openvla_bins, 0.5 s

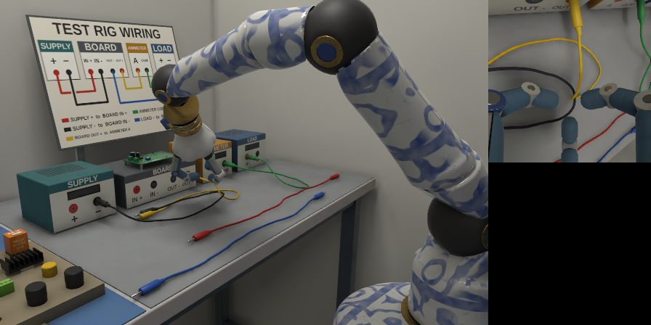R -85 29 913, 17 67 72, 95 -31 6, 26, tips 0 -21 132, 18 11 133, -19 11 132. Base. Camera 323, 0 -97 -25

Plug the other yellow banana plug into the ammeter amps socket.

107 158 79 127 219 152 47 128 128 128 128 128 128 128 128 128 128 128 128
